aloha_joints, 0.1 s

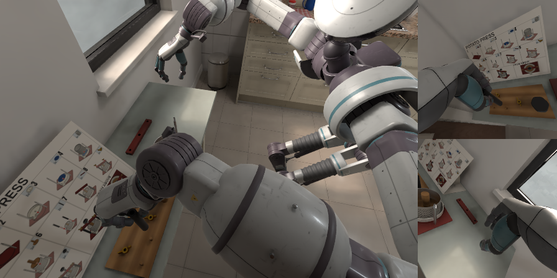R joints 144 49 -96 115 74 -69 56, 744 -106 236, 0 0 -100, 96 26 0, 42, tips 21 27 153, 29 89 154, 5 89 155. L joints -31 105 78 105 72 -71 46, 761 482 232, 1 0 -100, -97 -23 -1, 11, tips 21 -41 153, 30 -72 154, 6 -71 155. Torso joints 287. Base. Camera 587 640 715, -1 -64 -77, -100 -2 2
[-0.546, 1.836, 1.355, 1.835, 1.253, -1.242, 0.811, 0.09, 0.021, -0.041, 0.153, 0.030, -0.072, 0.154, 0.006, -0.071, 0.155, 2.510, 0.847, -1.680, 2.005, 1.288, -1.201, 0.976, 0.35, 0.021, 0.027, 0.153, 0.029, 0.089, 0.154, 0.005, 0.089, 0.155, 0.287, 0.000, 0.000, 0.000]

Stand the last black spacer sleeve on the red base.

[-0.546, 1.869, 1.405, 1.867, 1.285, -1.279, 0.804, 0.00, 0.022, -0.050, 0.150, 0.029, -0.066, 0.152, 0.006, -0.068, 0.153, 2.511, 0.848, -1.679, 2.004, 1.289, -1.201, 0.976, 0.35, 0.021, 0.027, 0.153, 0.029, 0.089, 0.154, 0.005, 0.089, 0.155, 0.286, 0.000, 0.000, 0.000]
